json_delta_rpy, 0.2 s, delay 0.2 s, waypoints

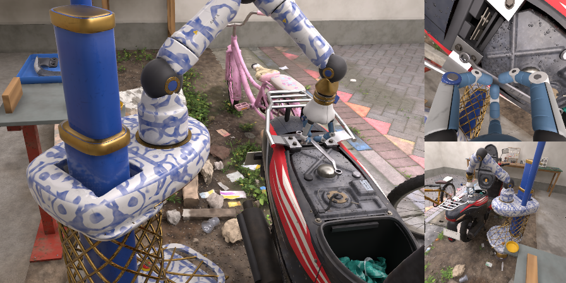R 402 -290 86, 9 16 -98, -51 -84 -19, 12, tips 0 -14 130, 14 7 133, -12 6 133. Base. Camera -671 -775 705, 68 55 -49, 64 -76 3

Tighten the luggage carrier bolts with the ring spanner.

{"arm": {"position": {"x": 47.7, "y": -18.1, "z": 2.0}, "rotation": {"roll": 0.3, "pitch": -0.6, "yaw": -0.6}, "grip": 0.00, "thumb": {"thumb_x": 0.0, "thumb_y": -0.8, "thumb_z": 0.2}, "index": {"index_x": -3.6, "index_y": -0.8, "index_z": -3.0}, "middle": {"middle_x": 4.7, "middle_y": -1.4, "middle_z": -2.9}}, "base": {"forward": -0.2, "left": 0.0, "turn_left": 0.0}}
